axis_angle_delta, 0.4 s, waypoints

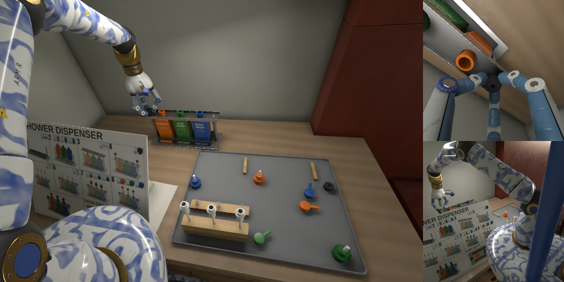R 625 157 146, 0 1 -100, -22 97 0, 20, tips 0 -19 146, 15 8 146, -15 10 146. Base. Camera 65 -242 538, 71 21 -68, 20 -98 -9

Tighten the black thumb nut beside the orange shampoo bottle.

position: 0.1 -0.1 0.1; rotation: 0.00 0.00 -1.00 53.5; gripper: 0.5; thumb: 0.0 1.8 -1.0; index: -2.3 -1.3 -1.5; middle: 2.4 -1.7 -1.6
base: 0.0 0.0 0.0
